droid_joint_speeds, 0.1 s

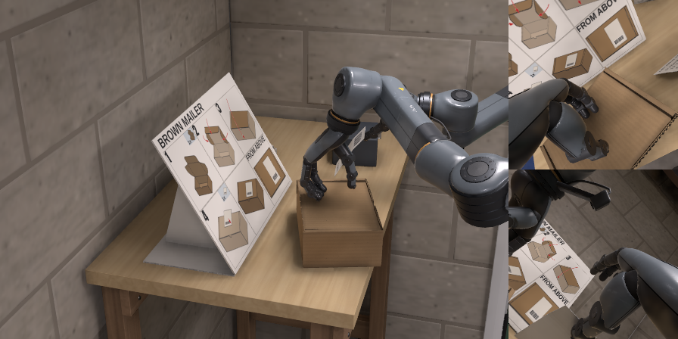R joints -8 70 -23 130 -45 -51 91, 547 -285 194, 79 -22 -57, 60 9 79, 83, tips 17 -4 123, 28 96 125, 6 97 125, -17 97 121. L joints 69 11 -57 77 49 -91 60, 586 -121 112, -32 4 -95, -93 16 32, 48, tips 17 -15 123, 26 -78 125, 6 -80 125, -15 -79 121. Torso joints 668. Base. Camera 598 1235 773, 10 -90 -42, -99 -10 -2

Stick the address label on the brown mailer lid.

[0.05, -0.02, -0.03, -0.06, 0.01, 0.03, 0.00, 0.13, 0.000, 0.000, 0.000, 0.000, 0.000, 0.000, 0.000, 0.000, 0.000, 0.000, 0.000, 0.000, -0.11, -0.01, -0.08, 0.05, -0.07, 0.05, 0.06, 0.51, 0.000, 0.000, 0.000, 0.000, 0.000, 0.000, 0.000, 0.000, 0.000, 0.000, 0.000, 0.000, 0.001, 0.000, 0.000, 0.00]
